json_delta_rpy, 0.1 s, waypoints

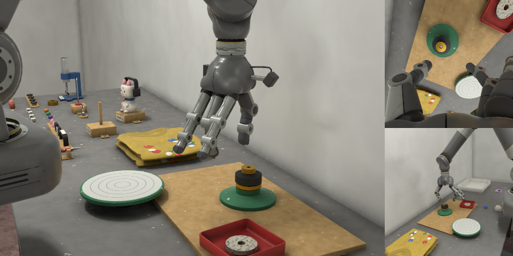R 534 -37 142, -1 0 -100, -97 -23 1, 82, tips 0 -53 176, 30 124 157, 0 53 179, -30 122 159. Camera -114 -771 453, 58 77 -28, 80 -60 -1

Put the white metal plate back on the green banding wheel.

{"arm": {"position": {"x": -52.1, "y": 46.6, "z": -0.3}, "rotation": {"roll": -0.7, "pitch": 2.1, "yaw": 12.9}, "grip": 0.96, "thumb": {"thumb_x": 0.0, "thumb_y": -37.9, "thumb_z": -0.9}, "index": {"index_x": 0.0, "index_y": -0.4, "index_z": 0.4}, "middle": {"middle_x": 0.0, "middle_y": 32.4, "middle_z": 0.2}, "ring": {"ring_x": 0.0, "ring_y": 3.0, "ring_z": -3.0}}}
